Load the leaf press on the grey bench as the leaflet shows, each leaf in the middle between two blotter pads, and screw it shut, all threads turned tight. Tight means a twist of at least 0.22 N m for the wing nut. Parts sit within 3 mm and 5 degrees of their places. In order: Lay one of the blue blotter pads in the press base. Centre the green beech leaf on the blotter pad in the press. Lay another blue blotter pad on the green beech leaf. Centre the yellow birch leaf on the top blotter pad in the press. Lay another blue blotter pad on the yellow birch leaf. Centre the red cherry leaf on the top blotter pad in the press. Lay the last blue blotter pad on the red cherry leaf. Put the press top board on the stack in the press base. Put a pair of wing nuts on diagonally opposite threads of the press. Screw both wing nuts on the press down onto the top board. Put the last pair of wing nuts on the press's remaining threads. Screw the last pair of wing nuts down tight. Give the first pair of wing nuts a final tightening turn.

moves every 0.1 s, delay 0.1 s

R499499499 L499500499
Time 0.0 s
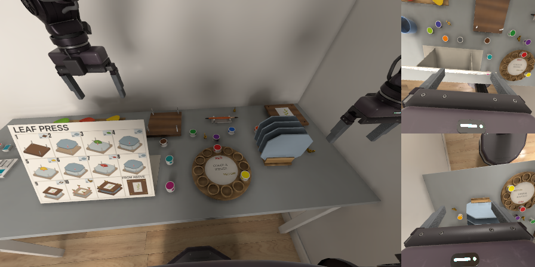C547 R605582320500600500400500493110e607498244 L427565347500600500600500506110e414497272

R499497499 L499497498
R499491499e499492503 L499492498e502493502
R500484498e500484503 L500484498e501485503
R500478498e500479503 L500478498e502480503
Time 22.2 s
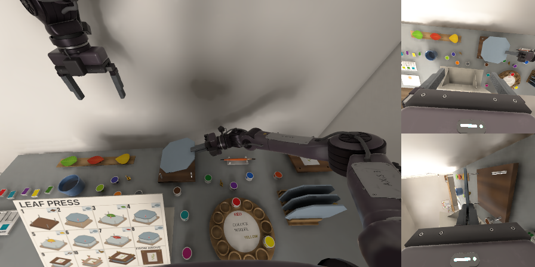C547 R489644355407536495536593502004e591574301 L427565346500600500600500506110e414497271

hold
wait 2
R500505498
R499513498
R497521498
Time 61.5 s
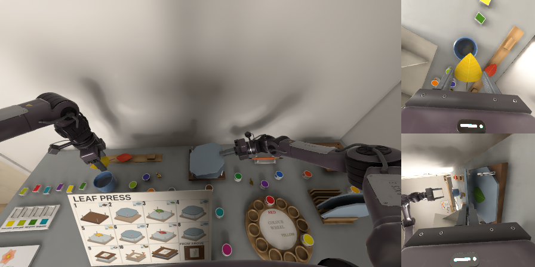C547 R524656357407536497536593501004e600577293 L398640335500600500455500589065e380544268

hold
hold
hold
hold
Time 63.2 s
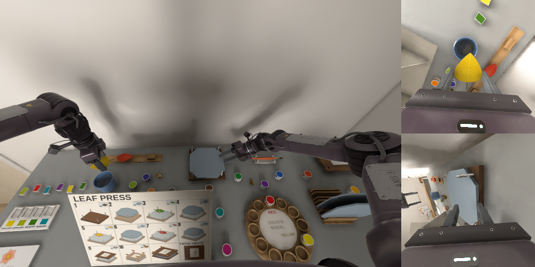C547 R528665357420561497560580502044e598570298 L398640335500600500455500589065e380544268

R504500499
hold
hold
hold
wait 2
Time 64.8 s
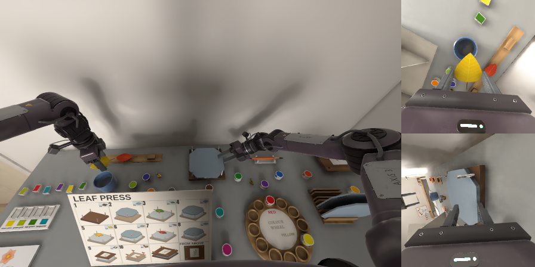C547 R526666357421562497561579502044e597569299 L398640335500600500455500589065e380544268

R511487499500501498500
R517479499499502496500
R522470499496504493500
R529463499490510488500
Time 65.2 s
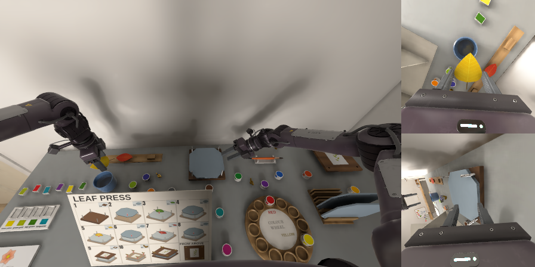C547 R532659357424565498565576500044e600564297 L398640335500600500455500589065e380544268

R535460499485517482500e515465490
R541458499482524477500e514468489
R546457498481529473500e504469493
R549456498482533472500e498467497
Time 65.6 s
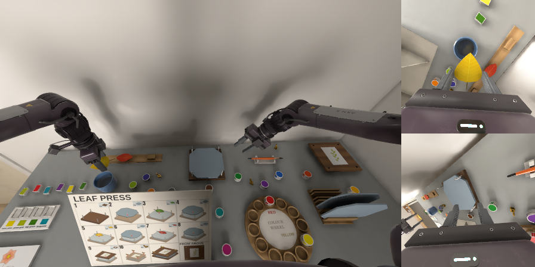C547 R545644358441581500577556470044e608549292 L398640335500600500455500589065e380544268

R549455498485535472500
R547456498489534473500
R542460498493531475500
R532470498496524481500e484477506
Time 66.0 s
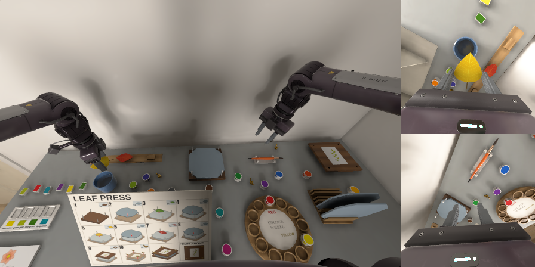C547 R566625358479598501563514424044e608535289 L398640336500600500455500589065e380544268

R521480498498516488500
R511489499499508493500
hold
hold
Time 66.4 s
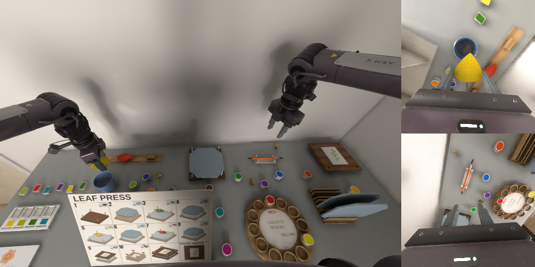C547 R576615357500600500543500410044e605528290 L398640336500600500455500589065e380544268

hold
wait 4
R501500498
hold
R501500499
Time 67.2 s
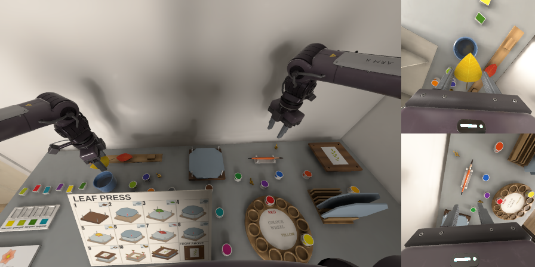C547 R576615357500600500543500410044e604528290 L398640335500600500455500589065e380544268

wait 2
B500499496
B501497485
B502494470
B502491455
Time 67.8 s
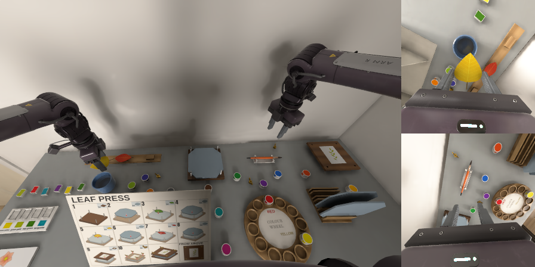C547 R576615357500600500543500410044e605528290 L398640336500600500455500589065e381544268

R504501499500501501500 B502488443
B502487435
B503486432
B503486433
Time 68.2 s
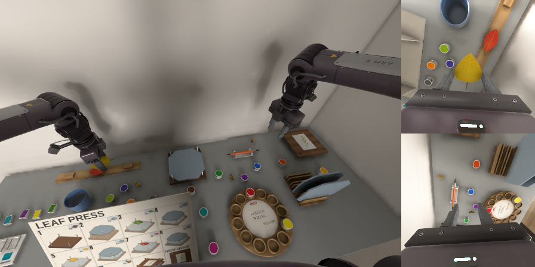C547 R577615357500600500542500409044e605528290 L398640335500600500455500589065e381544268

B502487437
B502489445
B502492457
B501495471
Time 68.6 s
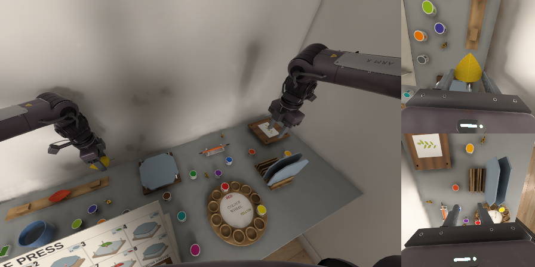C547 R576615357499600500542500409044e604528289 L398640335500600500455500589065e380544267

B500497486
hold
hold
hold
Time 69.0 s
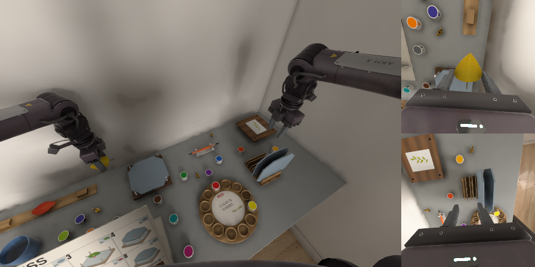C547 R576615357499600500542500409044e604528290 L398640335499600500455500589065e380544268

hold
hold
L504500500503494499500
R501499499500499500482 L507501500507485497500
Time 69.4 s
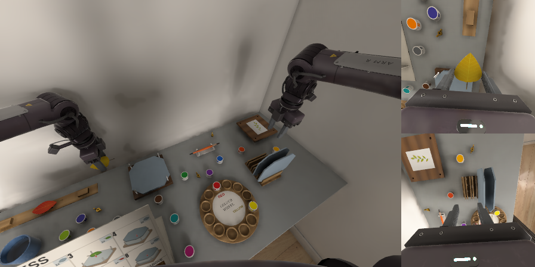C547 R576615357500600500542500409044e605528290 L398640335500600500455500589065e380544268

L510503501511474494500
L514504503514465490500
R500499499 L517505503515458486500
L519505504515455484500
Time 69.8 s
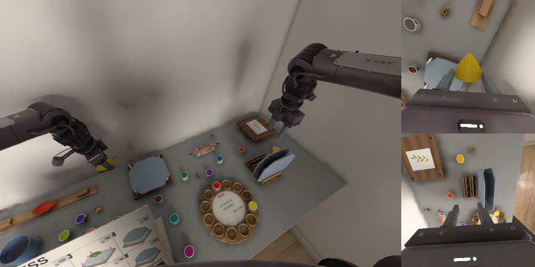C547 R576615357500600500543500410040e604528290 L402641337506599516425493566065e375548259

L520506504512454481500
L521506503508453479500
L520506502504453478500e499504497
L520506501500454477500
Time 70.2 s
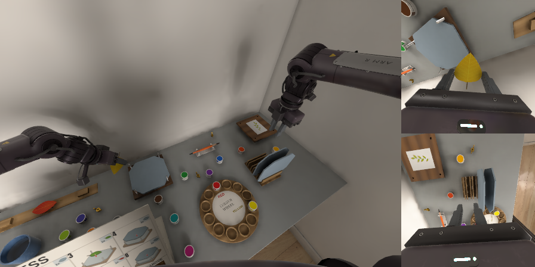C547 R576615358500600500543500410026e604528291 L411644339511591540401512502065e372554248

L520507500495454478500
L519508499491454480500
L518508498487453482500
L518508497484453485500
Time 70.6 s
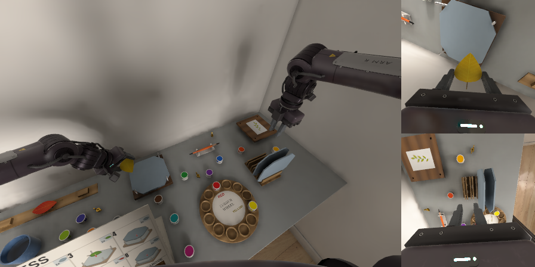C547 R576615358500600500543500410026e604528291 L419648340511590543432538437065e373555252

L518509496481453489500e520502544
L517508495480453492500e525503546
L515506495480455495500e528504544
L514506494481460498500
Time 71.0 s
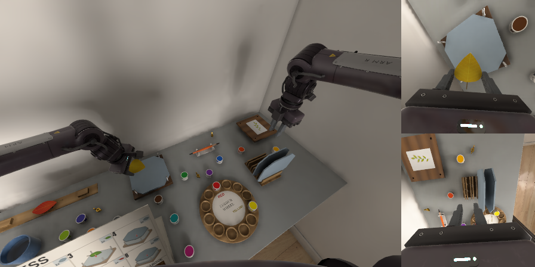C547 R576615358500600500543500410026e604528290 L427652338504597522498522403065e380557269

L510504495486470501500
L507502496491481501500
L503500497496491500500
R499499498 L500500498499497500500
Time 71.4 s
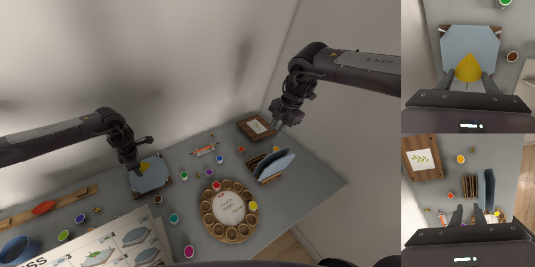C547 R576615358499600500543500410026e604528290 L431653337500600501543501410065e389558280

R499499498500500499500
hold
hold
hold
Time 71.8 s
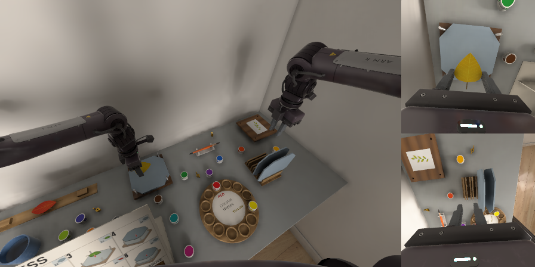C547 R576614358500600500543500410026e604528290 L432654337500600500545500411065e390559281

hold
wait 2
L498499499
R499499499
hold
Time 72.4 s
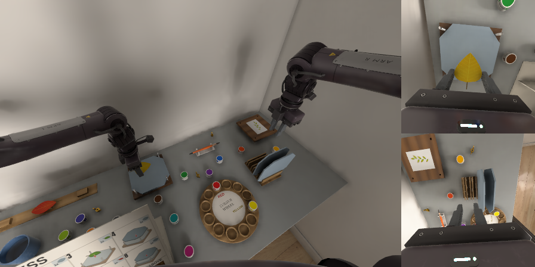C547 R576614358500600500543500410026e604528290 L431654337500600500545500411065e390559281

hold
R500499498
R501500497 L500501498
R503505492 L501505499
R505513485 L503511500
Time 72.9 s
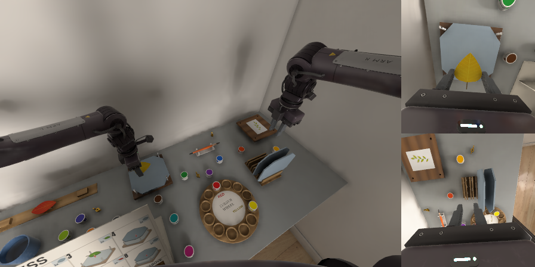C547 R576615357500600500543500410026e604528290 L431654337500600500545500411065e390559281

R510524477 L504519501
R512531473 L505525501500499500500
R510532477e514511490 L505525501
R506528485 L503521501
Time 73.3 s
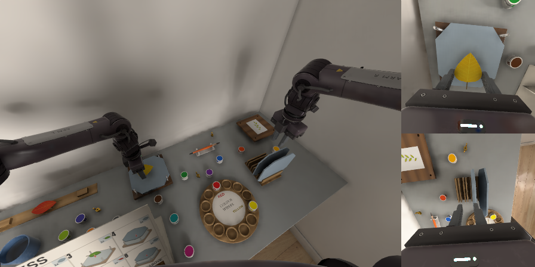C547 R579622350501600500543500410026e611533285 L432660337500600500546500411065e392563283

R502520493 L501513500
R499512498501500500500 L499507499
R499504499e500507502
hold
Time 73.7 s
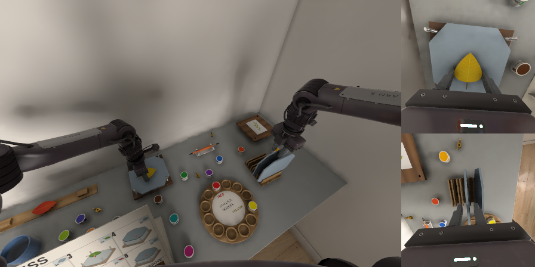C547 R581635345500600500543500410026e613536284 L433669338500600500546500411065e394566284

hold
hold
hold
hold
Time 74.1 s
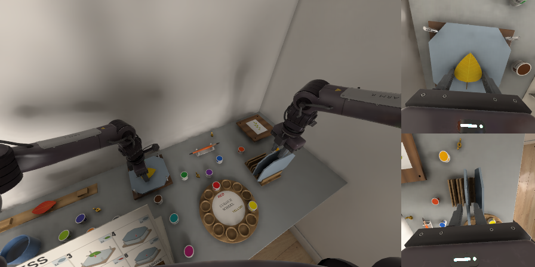C547 R581635345500600501543500410026e614537284 L433669338500600500546500411065e394566284

hold
hold
R499499498500500500474 L500499499500500500512
hold
R500499499
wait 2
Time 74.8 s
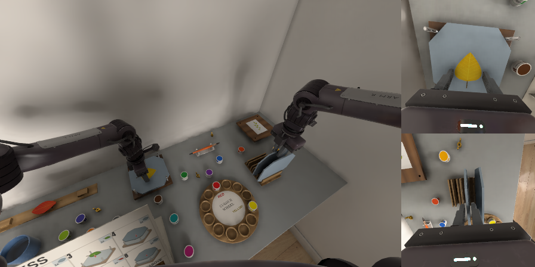C547 R581635345500600501543500410007e614537284 L434669338500600500546500411076e394566284

hold
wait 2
R499491499 L500492498
R499481499 L498484498
R500469499 L491477496
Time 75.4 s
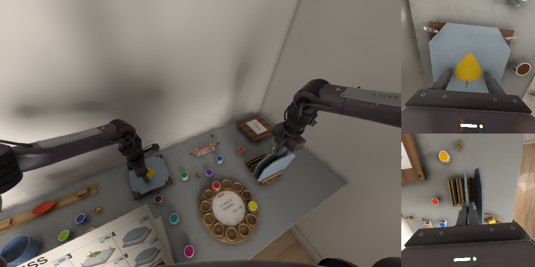C547 R581633345500600500543500410004e614537283 L434668338500600500546500411077e394566284

R500462498 L482475493500500500488
R499466498 L468481487
R499476498 L453490482
R499488499 L443497478e475492468
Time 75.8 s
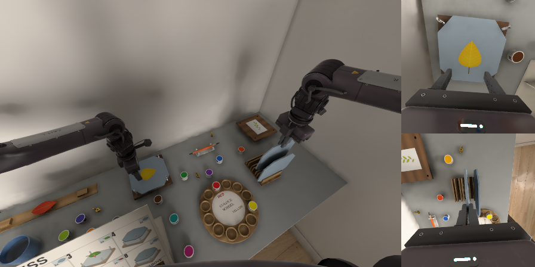C547 R581619345500600501543501410004e614533281 L425658335500600500546500411073e387561278

L439500477500501500500e477492466
L439501477e481494468
L439502476
L439502476
